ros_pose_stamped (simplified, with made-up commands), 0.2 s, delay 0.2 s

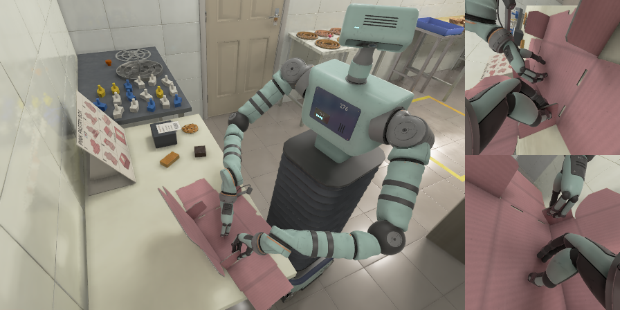R 515 -7 16, 9 -5 -99, 64 77 2, 31, tips 12 17 104, 18 60 105, 4 61 105. L 546 116 47, 43 1 -90, -2 100 0, 0, tips 10 -31 104, 17 -41 104, 4 -41 104. Base. Camera 830 433 871, -44 -60 -67, -83 56 5
right_pose: {position: {x: 0.5150, y: -0.0072, z: 0.0155}, orientation: {x: 0.341, y: 0.939, z: -0.010, w: 0.050}}
right_gripper: {position: 0.0305}
right_thumb: {thumb_x: 0.0118, thumb_y: 0.0171, thumb_z: 0.1044}
right_index: {index_x: 0.0176, index_y: 0.0597, index_z: 0.1055}
right_middle: {middle_x: 0.0037, middle_y: 0.0607, middle_z: 0.1055}
left_pose: {position: {x: 0.5460, y: 0.1158, z: 0.0469}, orientation: {x: -0.009, y: 0.976, z: 0.003, w: 0.219}}
left_gripper: {position: 0.0000}
left_thumb: {thumb_x: 0.0104, thumb_y: -0.0315, thumb_z: 0.1036}
left_index: {index_x: 0.0169, index_y: -0.0409, index_z: 0.1041}
left_middle: {middle_x: 0.0038, middle_y: -0.0409, middle_z: 0.1037}
base: {forward: 0.0000, left: 0.0000, turn_left: 0.000}

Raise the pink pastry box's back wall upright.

right_pose: {position: {x: 0.5156, y: -0.0111, z: 0.0018}, orientation: {x: 0.340, y: 0.939, z: -0.019, w: 0.049}}
right_gripper: {position: 0.0277}
right_thumb: {thumb_x: 0.0117, thumb_y: 0.0205, thumb_z: 0.1044}
right_index: {index_x: 0.0179, index_y: 0.0598, index_z: 0.1061}
right_middle: {middle_x: 0.0037, middle_y: 0.0609, middle_z: 0.1055}
left_pose: {position: {x: 0.5389, y: 0.1173, z: 0.0251}, orientation: {x: -0.012, y: 0.995, z: 0.004, w: 0.102}}
left_thumb: {thumb_x: 0.0172, thumb_y: -0.0601, thumb_z: 0.0887}
left_index: {index_x: 0.0159, index_y: -0.0257, index_z: 0.0955}
left_middle: {middle_x: 0.0043, middle_y: -0.0294, middle_z: 0.0973}
base: {forward: 0.0001, left: 0.0001, turn_left: 0.000}
